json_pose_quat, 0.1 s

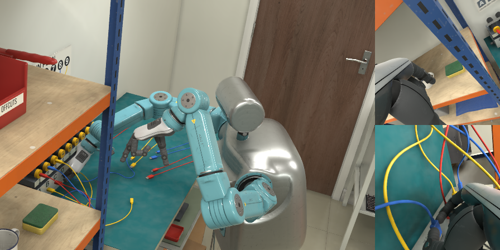R 726 -166 816, 47 -23 -85, 33 94 -7, 4, tips 19 33 106, 18 59 108, 7 45 63. L 475 300 1210, 0 0 -100, -100 0 0, 72, tips 15 12 123, 16 -105 124, 6 -44 74. Base. Camera 565 1471 1938, -14 -88 -46, -99 9 14
{"right": {"position": [0.726, -0.166, 0.816], "rotation": [0.260, 0.153, 0.950, -0.079], "gripper": 0.004, "thumb": [0.019, 0.033, 0.106], "index": [0.018, 0.059, 0.108], "middle": [0.007, 0.045, 0.063]}, "left": {"position": [0.475, 0.300, 1.210], "rotation": [0.000, -0.707, 0.707, -0.001], "gripper": 0.072, "thumb": [0.015, 0.012, 0.123], "index": [0.016, -0.105, 0.124], "middle": [0.006, -0.044, 0.074]}, "base": [0.000, 0.000, 0.000]}

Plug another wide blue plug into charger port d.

{"right": {"position": [0.728, -0.168, 0.816], "rotation": [0.260, 0.154, 0.950, -0.079], "gripper": 0.000, "thumb": [0.020, 0.050, 0.095], "index": [0.022, 0.041, 0.095]}, "left": {"position": [0.475, 0.299, 1.210], "index": [0.016, -0.106, 0.124]}}
